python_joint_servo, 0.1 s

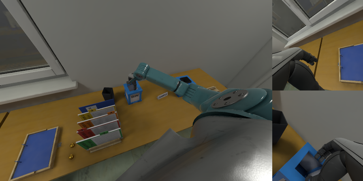R joints 31 46 -27 100 27 -73 42, 537 -358 150, 0 0 -100, 97 -25 0, 49, tips 15 14 124, 21 78 125, 4 78 125. L joints 20 42 5 129 31 -105 35, 438 374 273, 0 0 -100, -95 -31 0, 96, tips 15 12 123, 21 -106 124, 4 -106 125. Torso joints 339. Base. Head -39 47. Camera 120 -50 654, 53 -43 -73, -63 -78 0
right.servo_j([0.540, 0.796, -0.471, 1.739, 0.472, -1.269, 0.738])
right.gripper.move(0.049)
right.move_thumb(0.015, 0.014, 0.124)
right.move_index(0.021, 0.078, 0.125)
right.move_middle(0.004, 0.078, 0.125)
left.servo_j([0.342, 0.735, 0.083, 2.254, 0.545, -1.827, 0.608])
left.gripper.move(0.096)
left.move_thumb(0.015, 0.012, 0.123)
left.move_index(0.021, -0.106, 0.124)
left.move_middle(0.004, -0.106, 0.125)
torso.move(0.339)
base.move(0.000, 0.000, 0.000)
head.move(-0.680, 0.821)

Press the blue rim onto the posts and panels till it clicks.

right.servo_j([0.474, 0.832, -0.449, 1.843, 0.465, -1.298, 0.787])
right.gripper.move(0.044)
right.move_thumb(0.015, 0.017, 0.124)
right.move_index(0.021, 0.075, 0.125)
right.move_middle(0.004, 0.075, 0.125)
left.servo_j([0.342, 0.735, 0.082, 2.254, 0.544, -1.826, 0.608])
head.move(-0.678, 0.821)
